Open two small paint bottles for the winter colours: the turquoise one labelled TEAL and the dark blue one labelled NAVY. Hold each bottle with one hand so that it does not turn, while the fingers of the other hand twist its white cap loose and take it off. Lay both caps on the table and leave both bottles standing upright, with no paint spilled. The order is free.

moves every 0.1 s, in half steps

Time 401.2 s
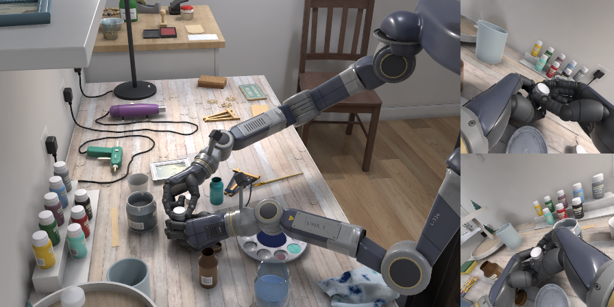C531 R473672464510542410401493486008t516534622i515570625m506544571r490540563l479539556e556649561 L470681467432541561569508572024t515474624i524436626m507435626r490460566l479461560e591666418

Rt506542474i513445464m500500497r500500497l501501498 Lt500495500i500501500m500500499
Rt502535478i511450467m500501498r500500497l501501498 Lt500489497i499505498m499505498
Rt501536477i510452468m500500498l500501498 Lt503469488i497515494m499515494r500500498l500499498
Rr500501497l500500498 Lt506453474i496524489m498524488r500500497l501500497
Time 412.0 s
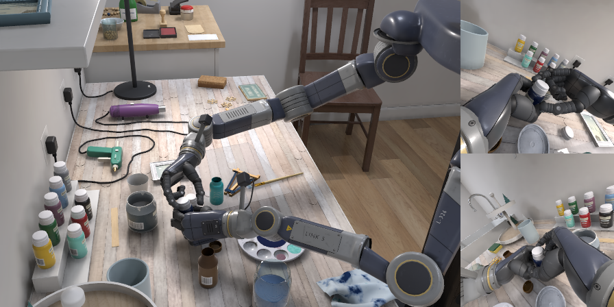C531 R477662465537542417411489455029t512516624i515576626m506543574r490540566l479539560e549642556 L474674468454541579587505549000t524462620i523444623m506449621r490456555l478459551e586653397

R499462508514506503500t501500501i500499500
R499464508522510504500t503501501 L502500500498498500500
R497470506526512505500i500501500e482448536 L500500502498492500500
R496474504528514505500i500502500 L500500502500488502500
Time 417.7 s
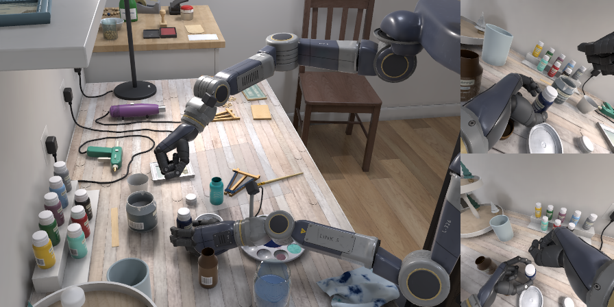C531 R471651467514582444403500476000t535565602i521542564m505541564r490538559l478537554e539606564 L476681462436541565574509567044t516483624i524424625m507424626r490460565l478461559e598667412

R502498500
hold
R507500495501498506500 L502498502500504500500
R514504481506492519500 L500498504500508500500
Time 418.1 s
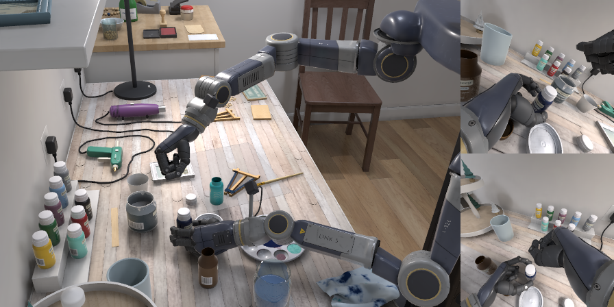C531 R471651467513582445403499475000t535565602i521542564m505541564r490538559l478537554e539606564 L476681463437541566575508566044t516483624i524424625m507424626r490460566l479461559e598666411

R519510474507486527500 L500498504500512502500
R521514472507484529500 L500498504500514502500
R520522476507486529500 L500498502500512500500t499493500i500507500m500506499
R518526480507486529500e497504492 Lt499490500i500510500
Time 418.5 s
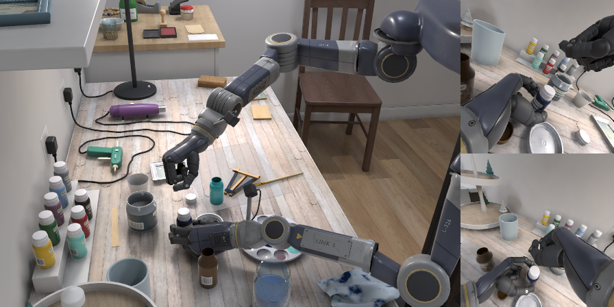C531 R474656461499587451410478463000t535565602i521542564m505541564r490538559l478537554e539606564 L475681463443541571580509559037t515480624i524427625m507427625r490460566l479461559e595664407

R514530485507486529500 Lt500496500i500505500m500505500
R511530491507486529500 Lt500502500i500499500m500504500
R511532493507486529500 Lt500501500i500502500m500499500
R511534493509486529500 Lt502480495i499511497m499508497r500500499l500500499
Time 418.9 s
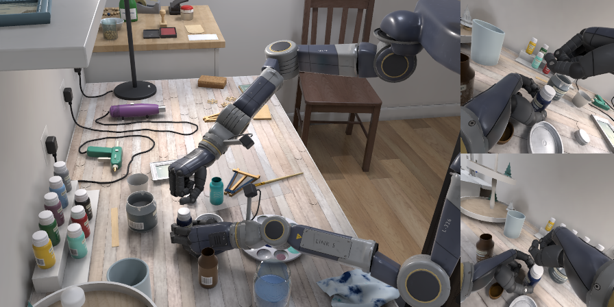C531 R476663459485588455421462452000t535565602i521542564m505541564r490538559l478537554e539612564 L475681464443541572580509559034t515479624i524430626m507430625r490460566l479461559e595663406

R509536493508488523500 Lt504459485i497522494m499517493r500500497l501500497
R509542493505492515500 Lt507447471i496529488m499525488
R507538495 Lt507449472r500500497l501499497
R504520496 Lt507449471i497531488m498526488r500500497l501499498
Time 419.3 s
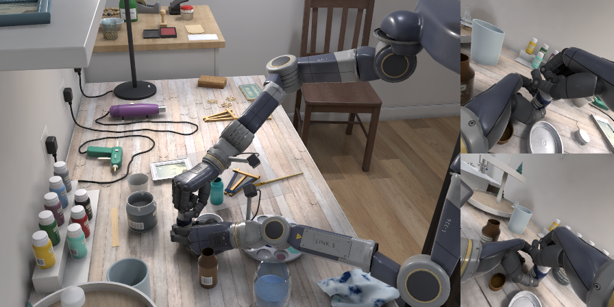C531 R477671458479588457427457447000t535565602i521542564m505541564r490538559l478537554e542623563 L475681464443541572580509559028t515475624i522431625m509432624r490460563l479461556e595663406

Lt507451474i498529489m496525489l500500498
Lt506454477i497525491m494522490r500500497l500500498
L502500500t507460482i495520493m493519492l500500498
R502502500 L500502500502500498500t506467488i498517495m495515494r500499497l500499498
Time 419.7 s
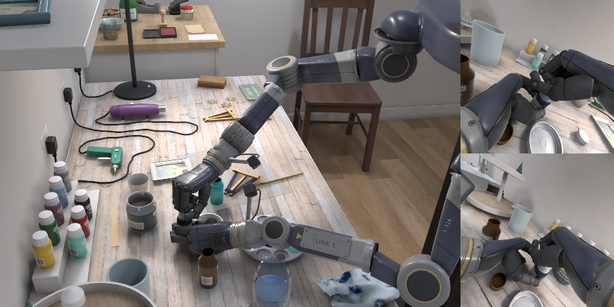C531 R477671458479588457427457447000t535565602i521542564m505541564r490538559l478537554e542623562 L475681463443541572580509559029t514475624i523432625m507431625r491460559l479460553e595663406

R500508500 L500502500507500491500t506475492i498513496m499511496l500499498
R500512498 L500502498507500489500t504484496i499509498m499507498r499499497l500499498
R500510498 Lt502492498i500506498m499504499l500499498
R502506500 Lt501491498i500506499
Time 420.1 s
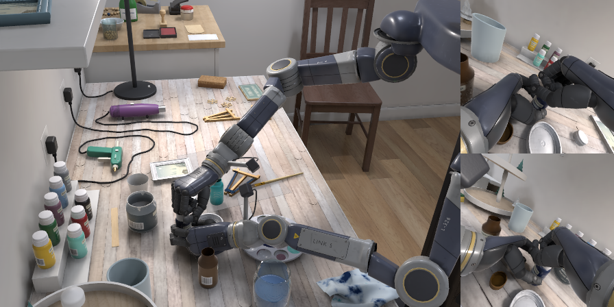C531 R476674458479588457427457447000t535565602i521542564m505541564r490538559l478537554e542625562 L475681463445541573581502559031t516477624i524431625m506431625r490459556l478459551e593661404

R504510500498500500500 Lt501485497i500509498m499506498r500498499
R504512502 Lt502473492i498514496m500512496r500499501l500500501
R502512502 Lt504458482i497522492m500519492
R502514502 Lt506453477i496525491m499522490
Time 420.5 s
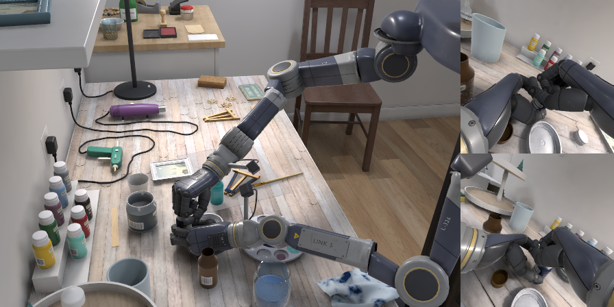C531 R477675458479587456427456447000t535565602i521542564m506541563r490538558l478537554e543626562 L475681463445541573581502559029t515476624i524432625m507432625r490458557l478459551e593661404

R502514502500502498500m500499501 Li497525491r500499500
Lt506456479i497524491m499521491r500499499
Lt505459482i498522492m500519492l500500499
Rm500498502 Lt504465486i498519494m500516494
Lt503473491i499515496m500512496
R502514502 Lt502481495i499511498m500508498
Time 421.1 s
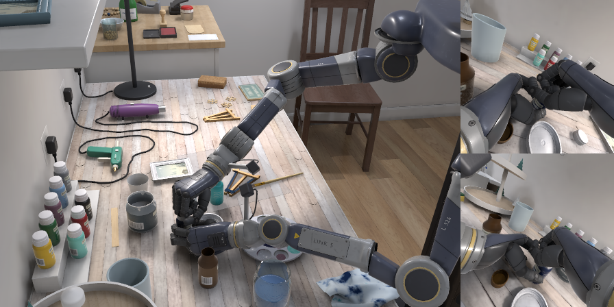C531 R477675458479588457427457447000t535565602i521542564m506541563r490538558l478537554e543626561 L475681463445541573581502559029t515476624i524432625m506432625r490457556l478459551e593661404

R502522502 Lt501486497i499508499m500506499
R502532504498500498500m500498502r500499501 Lt501489498i499506499m500504499
R503540506r500499502 Lt501490498
R503546506498500496500m499498503 Lt501485497i499508498m500506498
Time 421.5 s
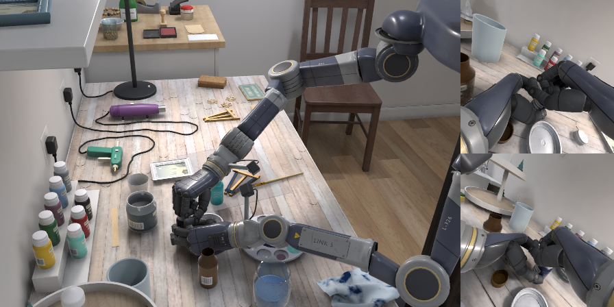C531 R477675458479587456428456447000t535565602i521542564m506541562r490538557l478537554e543626561 L475681463445541573581502559031t515477625i524432626m507431625r490457556l478459551e592661404

R501548506m499498504 L498500500t502478494i498511497m499509497l501500501
R501548506r500499503 Lt503472491i498514495m499513495
Ll501500500
Rm499497505r500499504 Lt503471490i498516495m500514495
Lt503466488i498518495m499516494
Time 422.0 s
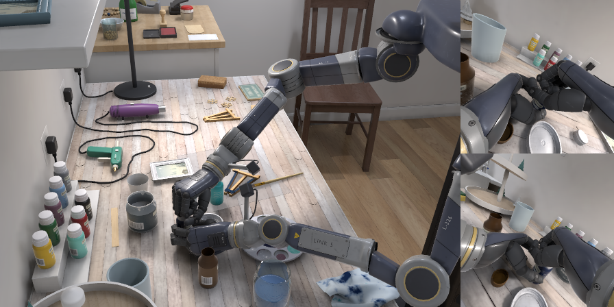C531 R477675458479588457428456447000t535565602i521542564m505541562r490538557l478537554e542625561 L475681463445541573581502559029t515476624i524432625m506432625r490457556l478459551e592661404

R505548507496494496500 Lt504464486i498519494m499517493
R507548507497484494500m500497505 Lt503465487m499516494
R509548509497478494500m500497506r500498504 Lt503468489i498517495m500514495
R509546509495478493500 Lt503471491i498515496m500513496
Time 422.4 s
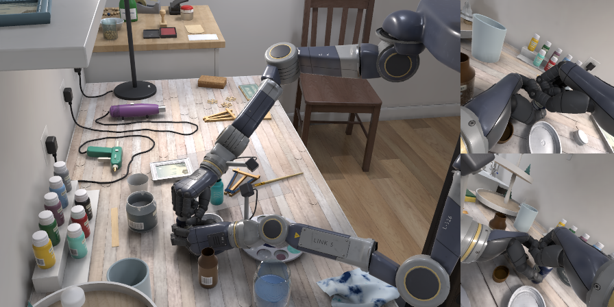C531 R478675458484588455434457439000t535565602i521542564m506540563r490538557l478537554e537610558 L475681463445541573581502559029t515476625i524432625m506432625r490457556l478459551e592661404

R507546509495486493500 Lt502475493i498513497m500511497
R505546509 Lt501480494i498511497m500508497
Lt501484496i499509498m500507498
Rr500499504 Lt500487497i499507498m500505498
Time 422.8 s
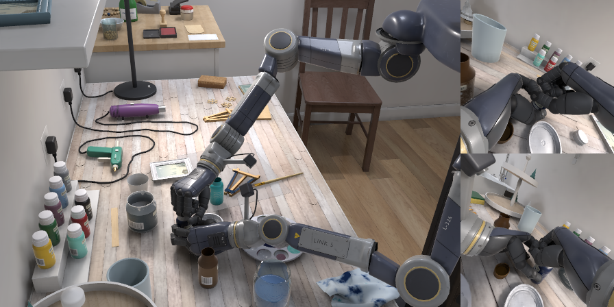C531 R478675458487588453437456435000t535565602i521542564m506540563r490537558l478537554e536602555 L475681463445541573581502559030t515477625i524432626m506432625r490457556l478459551e592661404

R503546506496502496500m499497504 Lt501483496i499509498m500507498
R502548502496512496500r500499505 Lt502477494i499512497m500510497
R500548502497524494500 Lt502473492i499514496m500512496
R497548506497520494500 Lt502472492
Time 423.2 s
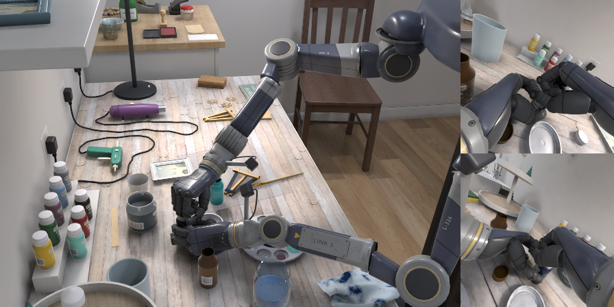C531 R478675458483587455433456441000t535565602i521542564m505539563r490537558l478537554e539615560 L475681463445541573580502559030t515477625i524432626m506432625r490457556l478459551e592661404

Lt502474492m499511496
Lt502475493i498513497
R501548506497502494500m500499505 Lt501477494i498512497m499510496
Lt501478494
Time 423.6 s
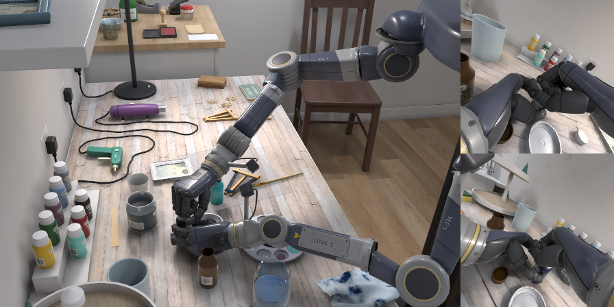C531 R477675458481588456431456443000t535565602i521542564m505539563r490537558l478537554e540620561 L475681463445541573581502559030t515477625i524432626m506432625r490457556l478459551e592661404

Lt501480495i499511497m500509497
Lt502481495i499510497m500508497
Rm500500505
hold
Lt502478494i499512497m500510496
Lt502475493i498513497m500511496
Rm500500505 Lt502474492i498514496m500512495
hold
Lt502476493i499513496m499511496
hold
Rm500500505
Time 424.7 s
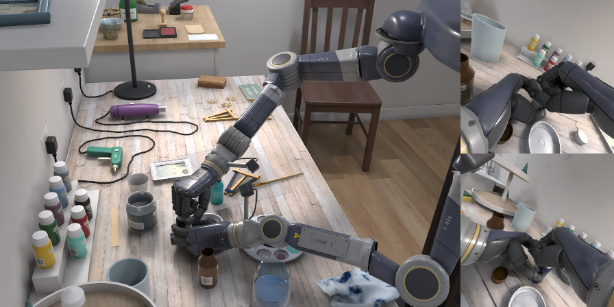C531 R477675458481588456431456443000t535565602i521542564m505539563r490538558l478537554e540620561 L475681463445541573581502559030t515477625i524432626m506432625r490457556l478459551e592661404

hold
hold
hold
Rr499498505
hold
Rm501501505
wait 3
Rm499500505
hold
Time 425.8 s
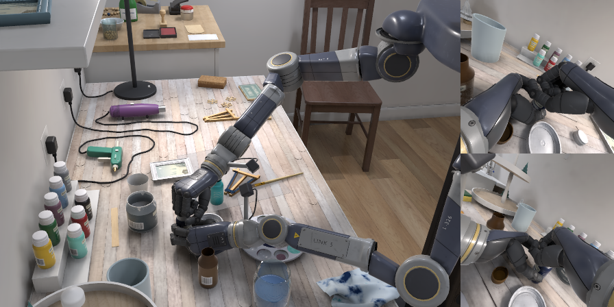C531 R477675458481588456431456443000t535565602i521542564m506540563r490538558l478537554e540621561 L475681463445541573581502559030t514476625i524432626m506432625r490457556l478459551e592661404

hold
Rr500498504
hold
hold
Rm500499505
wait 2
Rr500497504
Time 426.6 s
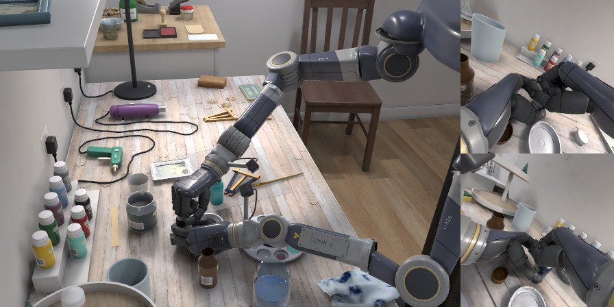C531 R477675458481588456431456443000t535565602i521542564m506540563r490537558l478537554e540620561 L475681463445541573581502559030t514476625i524432626m506432625r490457556l478459551e592661404

hold
hold
hold
Rr500498504
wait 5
Lt503475492i498514496m500512495
hold
Rr500499504
Rm499500505
Lt503474492i498515496m500513495
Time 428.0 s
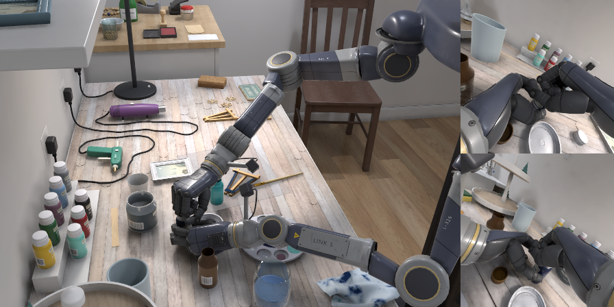C531 R477675458481588456431456443000t535565602i521542564m506540563r490537558l478537554e540620561 L475681463445541573581502559029t515476624i524432626m506432625r490457556l478459551e592661404

hold
Lt504473492
Rr499498504 L500500500t503474492
Lt503475493i498514496
Lt503476493m499512495
Lt503477494m499511496
Rm500499505 Li498513497
hold
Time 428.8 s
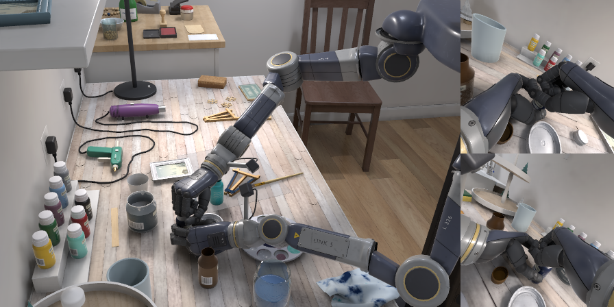C531 R477675458481588456431456443000t535565602i521542564m505540563r490537558l478537554e540620561 L475681463445541573581502559030t515476625i524432626m507432625r490457556l478459551e592661404

Rr500499504 Lt503478494
Lt503479494i498512496m499510496
Rm500499505 Lt503481495i498511497
R504548504497502494500r501498505 Lt502482496i499511497m500509497
R502554504497506494500e511538495 Lt503478494i499513497m500511496
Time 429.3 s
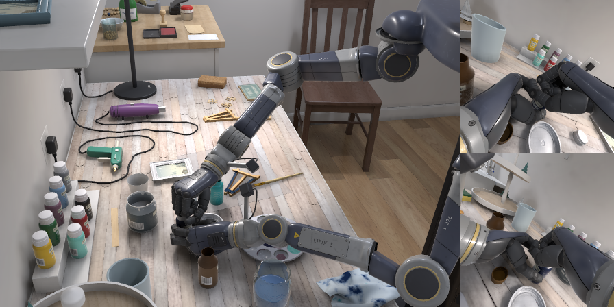C531 R477675458481588456431456443000t535565602i521542564m505540563r490537558l478537554e541621561 L475681463445541573581502559030t515477625i523432626m506432625r490457556l478459551e592661404

R501560506495508493500e517554496 Lt503476493i499514496m500512495
R501566506495506491500e519554494
R498502500500500500500m500499505e500500500 L498502500t503478494m499511496
Re496492500 Li498513497
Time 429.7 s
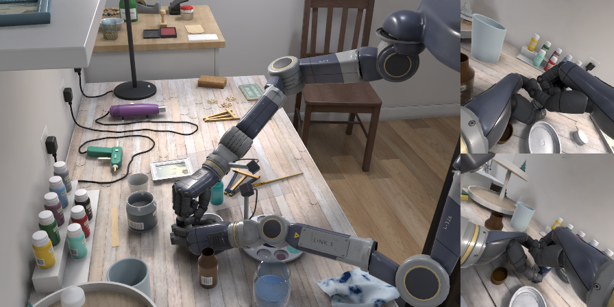C531 R477675459479589459429457444000t535565602i521542564m505539565r491536561l478537554e541622561 L475681463445541573581502559030t515477625i524432626m507432625r490457556l478459551e592661404

R496506496r499499501
Rm500500501r499501499
Rr499501498
Rr500501498 L502502500
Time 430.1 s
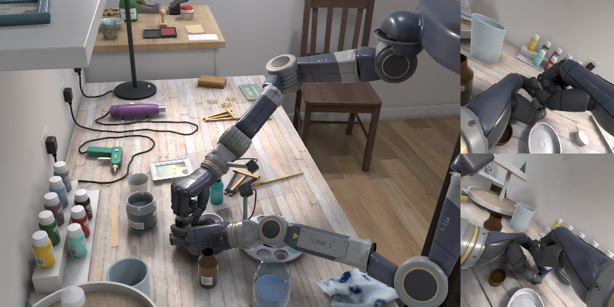C531 R476675458479588457430456444000t535565602i521542564m505539565r490536561l478537554e541622562 L475681463445541573581502559030t515477625i523432626m506432625r490457556l478459551e592661404

R502518500496502496500m500501500 Lt502479494m500510496
R504532502497504494500r500501499 Li499512496
R504544504497504494500m500500501 Li499512497
R504554504499506494500 Li499511497
